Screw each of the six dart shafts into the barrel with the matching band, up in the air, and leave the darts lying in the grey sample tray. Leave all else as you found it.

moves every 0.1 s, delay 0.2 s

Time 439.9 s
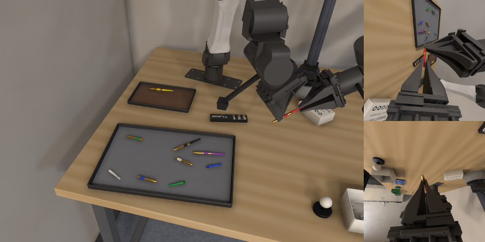C540 R561619395559581500473519594006 L571609402410543502459412524015

L496494505589464515500
L496493505594460516500
L496492504597458518500
L496491502598455519500
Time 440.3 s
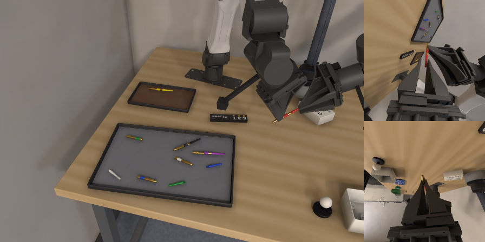C540 R561619395559581500473519594006 L571610403407537503464410475016

L496490500599453520500
L497491499599451521500
L498495497599450522500
L499498496599448522500
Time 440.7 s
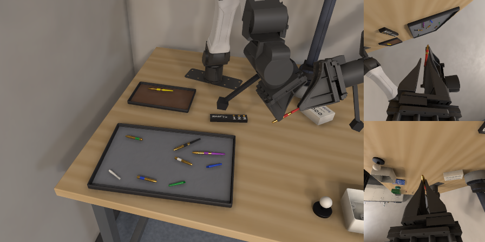C540 R561619395559581500473519594006 L571609404403524492498461408016

L499499495598448523500
L499499494597448525500
L500501493596449525500
L501504492596451525500
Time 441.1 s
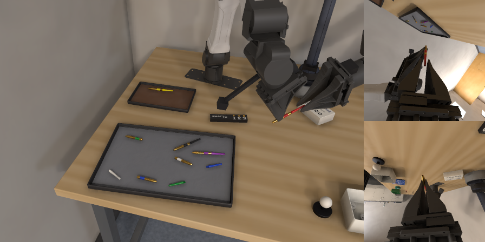C540 R561619395559581500473519594006 L571608404407523472535538415016

L503506492595453525500
L503507492591456524500
L503507495574465519500
L502507498555476513484
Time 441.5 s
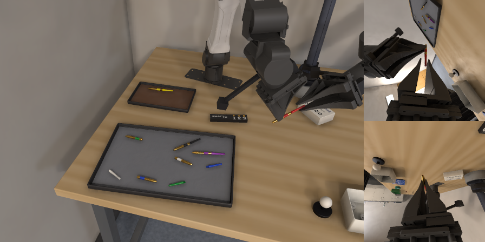C540 R561619395559581500473519594006 L570607403414532459542589482016

hold
L501505499517493503500
L500501499490503497500
L499498498464514491500
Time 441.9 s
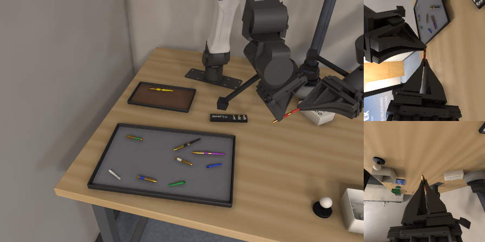C540 R561619394559581500473519594006 L571608402419541459528590535004

L498497500442524485500
L497497501426532481500
L497496503416538479500
L498496503410542478500
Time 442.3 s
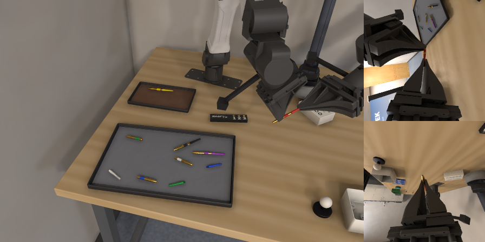C540 R561619394559581500473519594006 L571608402418538458534593515004

L498496503406545478500
L498497504403547478500
L498498504402549479500
L498500505401551480500
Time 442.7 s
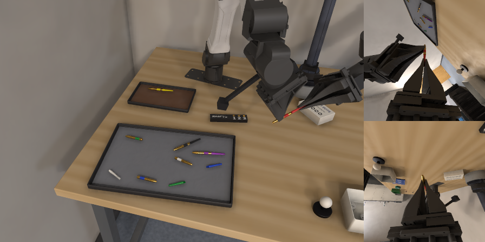C540 R561619394559581500473519594006 L571608403412528461545576453004

L499503506401552480500
L500507506401553480500
L500508506401553481500
L500509506402552482500
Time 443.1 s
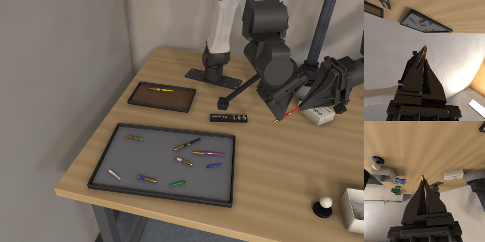C540 R562619395560580500473519594006 L571608403404521480520500402004

L501509506403550483500
L501509505403549483500
L502509503403547483500
L503509502406543483500
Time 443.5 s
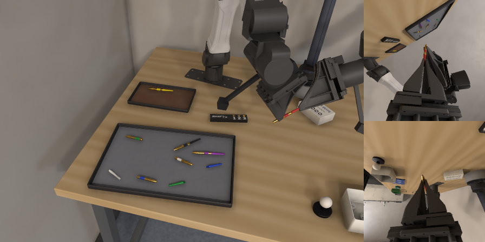C540 R562619395559581500473519594006 L571608403404527498481430431004

L503509501424534485500
L503508500445524488500
L503508500465515491500
hold
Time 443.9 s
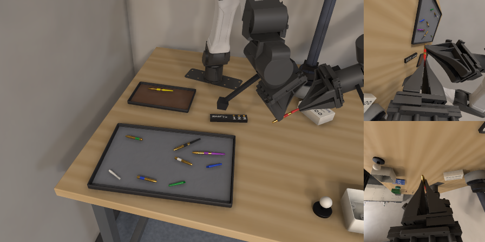C540 R561619395559581500473519594006 L571609403408538504462408496004

hold
L501504503517495500512
L499501506541487505500
L498500506564477508500
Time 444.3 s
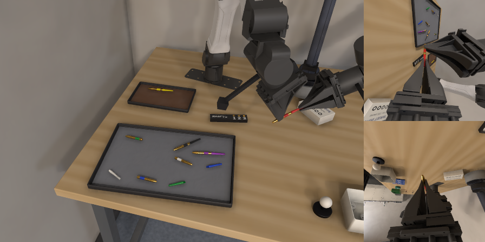C540 R561619395559581500473519594006 L571609402410543502459413527003

L497498506580469512500
L496494505589464515500
L496493505594460516500
L496491504597458518500
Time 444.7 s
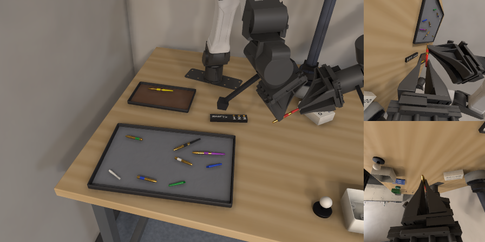C540 R561619395559581500473519594006 L571610403408538504462409484016

L496491503598455519500
L496490501599453520500
L497491499599451521500
L498494497599450522500
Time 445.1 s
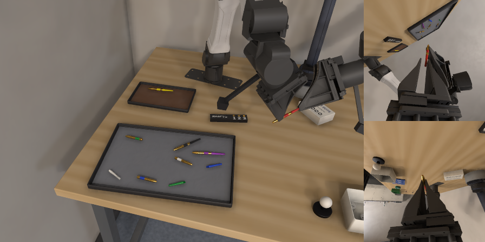C540 R561619395559581500473519594006 L571609404404528498483437424015

L499498495599448522500
L499498494598448524500
L498499493597448525500
L499501492596449525500
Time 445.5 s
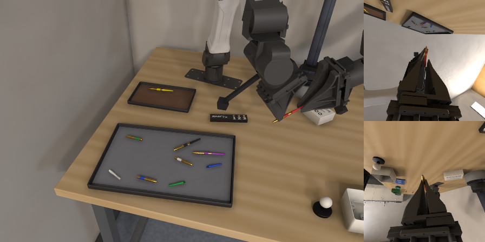C540 R561619395559581500473519594006 L571609404406523477528519406015

L501504492596451525500
L502506492595453525500
L503507492592456524500
L503507495575465519500
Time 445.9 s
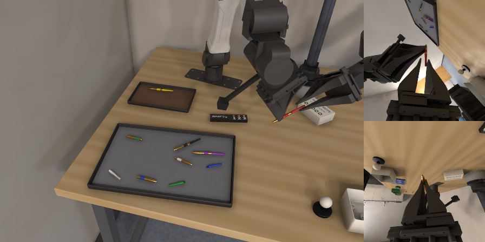C540 R561619395559581500473519594006 L570607403413529461544581462015

L502507498555476513484
hold
L502506499517493503500
L500501498490503497500
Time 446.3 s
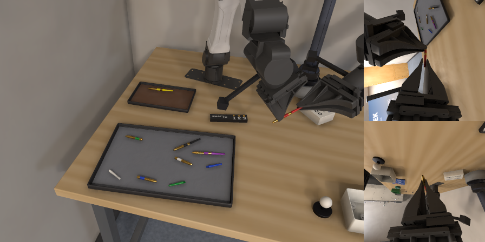C540 R561619394559581500473519594006 L571608403418540459530591529004

L499498498464514491500
L498497499442524485500
L498497501425532481500
L498496502415538479500
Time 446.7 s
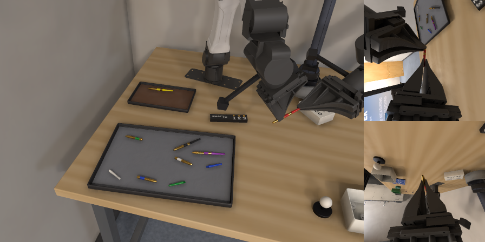C540 R562619394559581500473520594006 L571608402418540459528590533004

L498496503409541478500
L498496503406544478500
L498496504403547479500
L498497504402549480500
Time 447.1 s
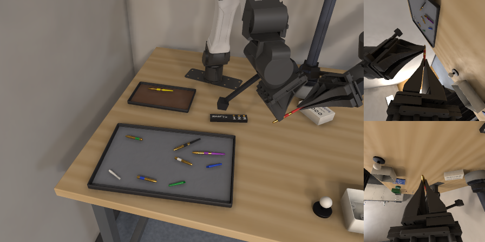C540 R562619394559581500473520594006 L571608403413529461544581461004

L498499505401550480500
L499502506401552481500
L500505506401553481500
L500506506402553482500
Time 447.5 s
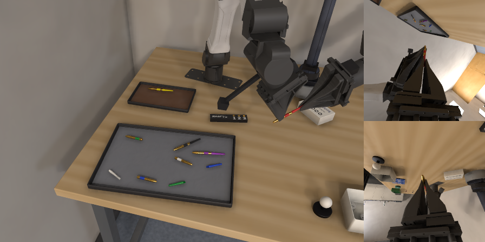C540 R562619395560580500473519594006 L571608403406522475529520406004

L500507506402552482500
L500508506403551483500
L501508506403550483500
L502508504403548483500
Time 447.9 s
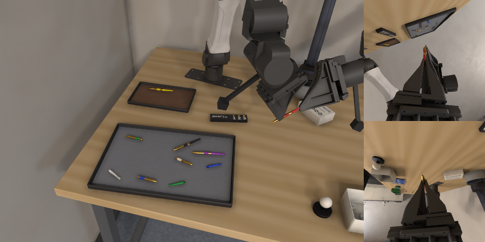C540 R562619395560580500473519594006 L571608403403524492495453412004

L502508502406544483500
L502508501424535485500
L502508500445524488500
hold
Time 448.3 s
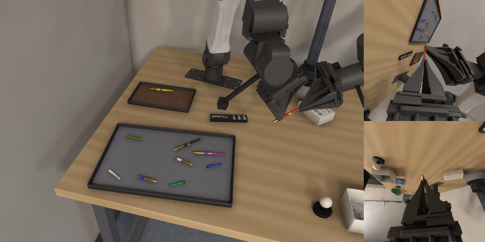C540 R562619395559581500473519594006 L571608402407537503463408487004

hold
hold
L500505504517496500512
L498502506542487505500
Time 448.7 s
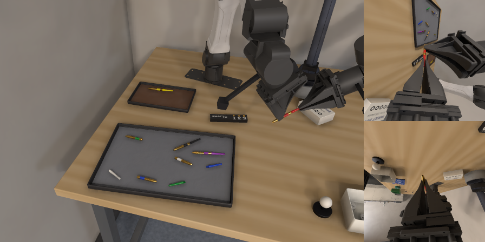C540 R562619395559581501473519594006 L571608402410542502459412525004

L498500507564478508500
L497498507580470512500
L496494506589464514500
L496492505594461516500
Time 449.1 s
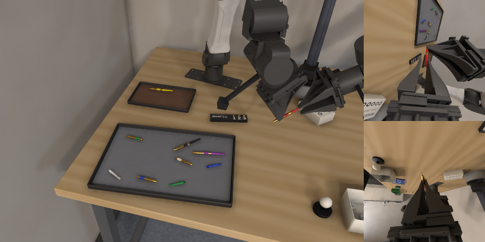C540 R562619395559581500473519594006 L571610403409541504459409501016

L496491504597458517500
L496490503598455519500
L496490501599453520500
L496490499599451521500
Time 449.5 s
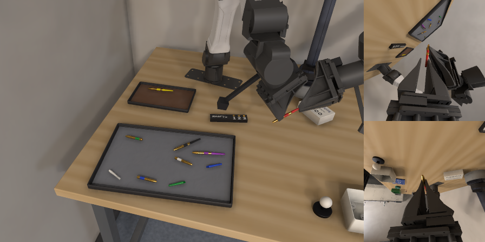C540 R562619395559581500473519594006 L571609404404529500479431431016

L497494497599450522500
L499497496599448522500
L499499495598448523500
L499499494598448524500
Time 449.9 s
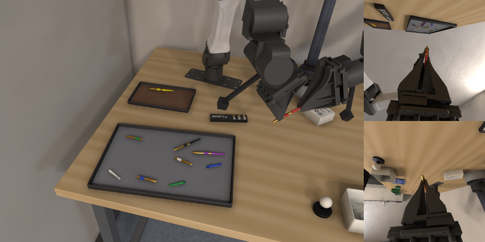C540 R562619395559581500473519594006 L571609404404523485513490401016

L500501492596450525500
L502504492596451525500
L503505492595453525500
L503507493591456524500
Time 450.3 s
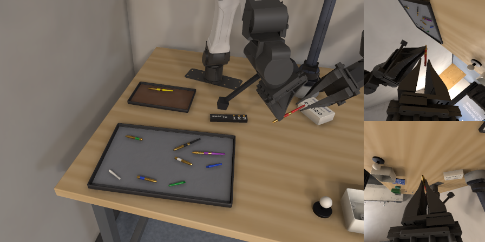C540 R562619395559581500473519594006 L570607403410526464543570444016

L503507495575465518500
L503507498555476512484
L503507499
L501504500517493503500
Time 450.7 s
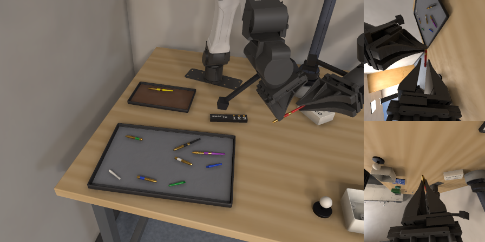C540 R562619395559581500473519594006 L570607403417537459533593518015

L500501499490504497500
L499498499464514491500
L498497500442524485500
L498497502425533481500
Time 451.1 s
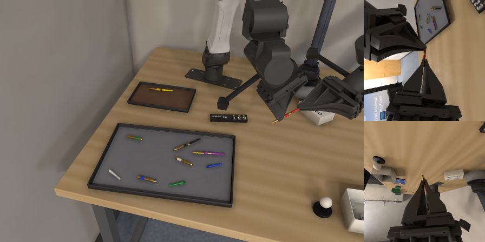C540 R562619394559580500473520594006 L571608402418541459526589537004

L498497503415538479500
L498497504409542478500
L498497504405545478500
L498497505403547479500
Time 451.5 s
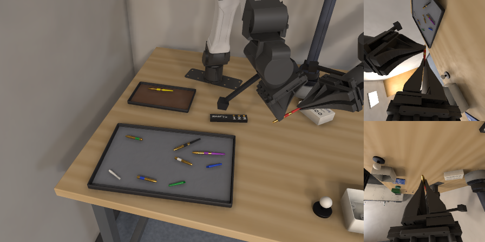C540 R562619394559580500473520594006 L571607403415532459542588480004

L498498505402549479500
L499499506401551480500
L500503507401552480500
L501506507401553481500
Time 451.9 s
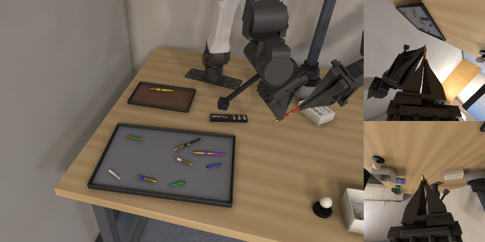C540 R562618395560580500473520594006 L571608403408523469539548421004

L501508507402553482500
L501508506402552483500
L501509506403551483500
L501509506404549484500
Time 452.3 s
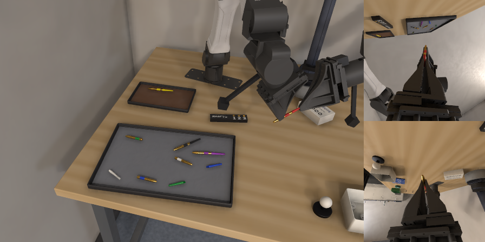C540 R562618395560580500473519594006 L571608403403523490500461408004

L502509504404547483500
L503509503407544483500
L503509501424534485500
L503509501445524488500
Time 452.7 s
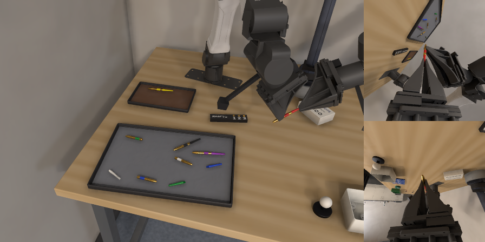C540 R562619395559580500473519594006 L571608403406533503468411467004

L503508501
L503508501480509493500
hold
hold
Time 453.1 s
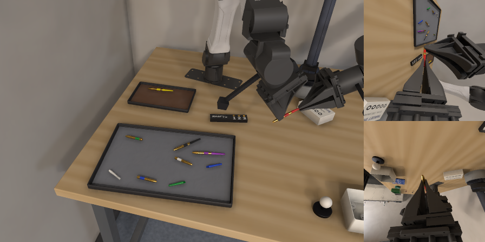C540 R562619395559580501473519594006 L571608402409542503460411521004

L501505503519495500512
L499502505543486505500
L498501506565477508500
L497498506580469512500
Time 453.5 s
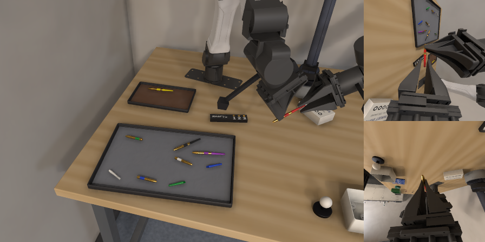C540 R562619395559580501473519594006 L571609402410543502459412525016

L496495505589464514500
L497494504594460516500
L496492503597458517500
L496491502598455518500
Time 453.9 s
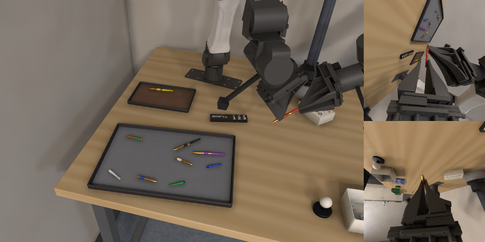C540 R562618395559580500473519594006 L571610403407536504464410475016

L496491500599453520500
L496491499599451521500
L497494497599449521500
L499498496599448522500
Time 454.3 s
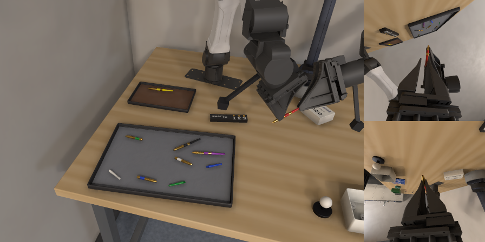C540 R562618395559580500473519594006 L571609404403525492497461408016

L499499494598448523500
L499499493597448524500
L500501492596450525500
L501504492596451525500
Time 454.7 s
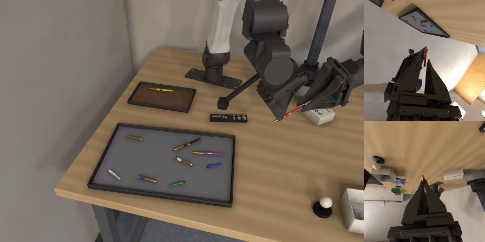C540 R562618395559580500473519594006 L571608404406523474532529410016

L502506492595452525500
L503507492592455524500
L503507495574465519500
L503507498554476513484
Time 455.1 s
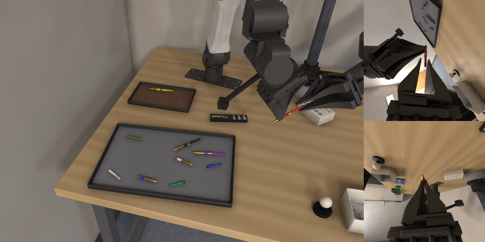C540 R562618395559580500473519594006 L570607403413530460543586472016

L502507499535485507500
L502506499517493503500
L500502499490504497500
L499499499464514491500
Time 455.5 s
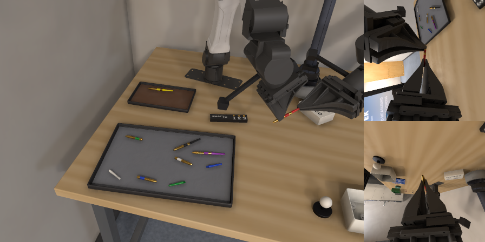C540 R562618394559580500473520594006 L571607402418541459527590535004

L498498501442524485500
L498497503425533481500
L498497504415538478500
L498497504409542477500
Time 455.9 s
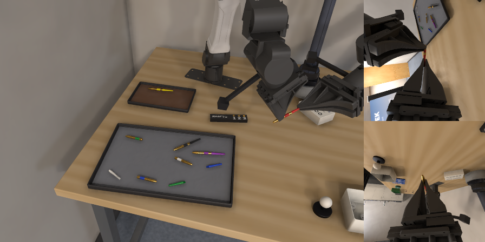C540 R562618394559580500473520594006 L571607402417537458534593515004

L498497504406545478500
L498498504404547478500
L498499504402549479500
L499500505401551480500
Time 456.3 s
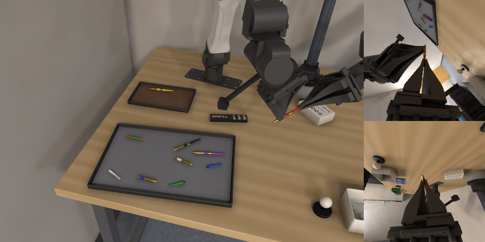C540 R562618394560580500473520594006 L571607403411526463544570444004

L499504506401552480500
L500507507401553480500
L500508506402552481500
L500509506402552482500
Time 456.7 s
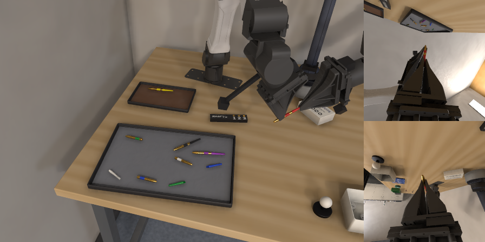C540 R562618395560580500473520594006 L571608403405521478525510404004

L500509505403550483500
L501510505403549483500
L501510504403547483500
L502510502407543483500
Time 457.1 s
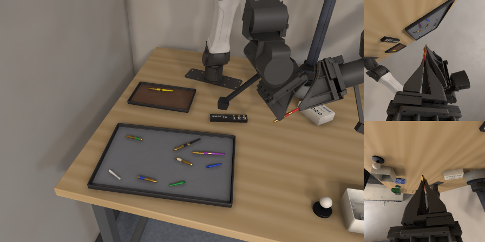C540 R562618395560580500473519594006 L571608403404527498481430431004

L503509501424534485500
L503508500445524488500
L503508500
L503508500
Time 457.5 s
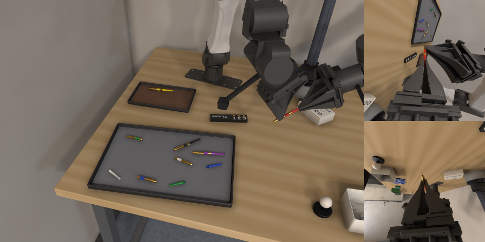C540 R562618395560580500473519594006 L571608402408539504461408504004

hold
hold
L500504504520495500512
L499501506543487504500
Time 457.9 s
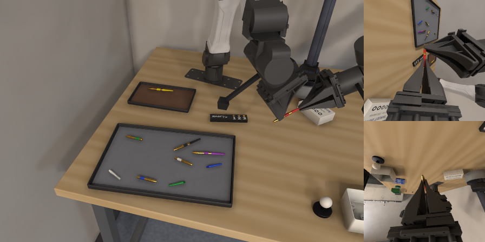C540 R562618395560580500473519594006 L571608402410543502459413527004

L498500507565477508500
L497496506580470511500
L496493506589464514500
L496492505594460515500
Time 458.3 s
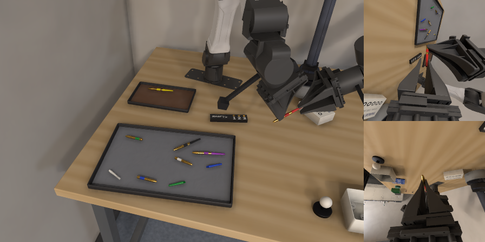C540 R562618395560580500473519594006 L571610403409541505459409502016

L496491504597457517500
L496491502599455518500
L496491500600453519500
L496491499600451521500
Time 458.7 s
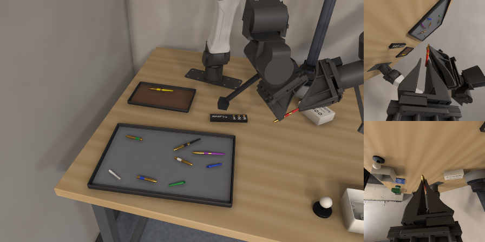C540 R562618394560580500473520594006 L571609404405530502475424440016

L497494498599450521500
L499498496599449521500
L499499494598448522500
L499500493598449524500
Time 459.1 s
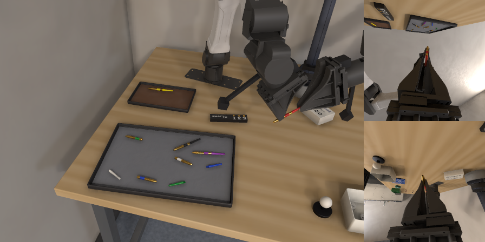C540 R562618394560580500473520594006 L571608404404523485513490401016

L500501493597450524500
L501504492596451524500
L503506492595453524500
L503507492592455523500
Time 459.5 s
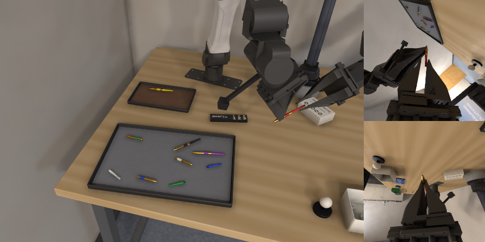C540 R562618394560580500473520594006 L570607404410526465543571443016

L503506495575465518500
L503506498555476512484
L502505499
L501504499517493503500
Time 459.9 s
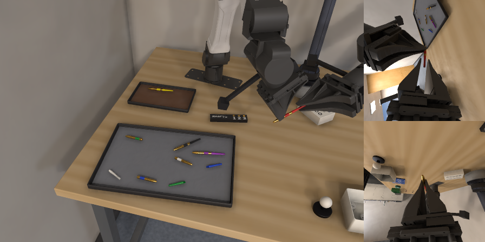C540 R562618394560580500473520594006 L570607403417538459533593518014

L500501499490503497500
L498498498464514491500
L498497500441524485500
L497497501425532481500
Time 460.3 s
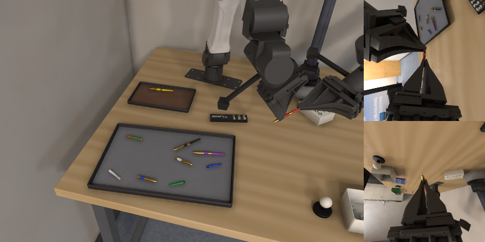C540 R562618394560580500473520594006 L570607403418541460526589537004

L497497502414538479500
L497496503408542478500
L497496503405545478500
L497496504403547479500
